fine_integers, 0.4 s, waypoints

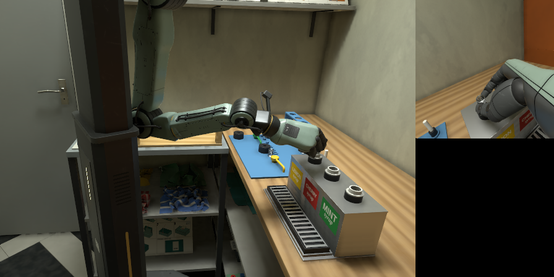R 431 -307 188, 77 8 -64, 22 -96 15, 5, tips 20 40 149, 21 74 150, 8 54 75, -14 52 67. Base. Camera -309 -800 533, 53 77 -37, 83 -56 3
43063,-30680,18839,27752,4192,13183,530,2019,3968,14851,2112,7429,14951,845,5386,7520,-1350,5175,6686,0,0,0

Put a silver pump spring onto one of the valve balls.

43180,-31085,18503,28832,3719,13468,0,2219,5447,14424,2323,6017,14492,843,5290,7601,-1348,5179,6679,17,2,0
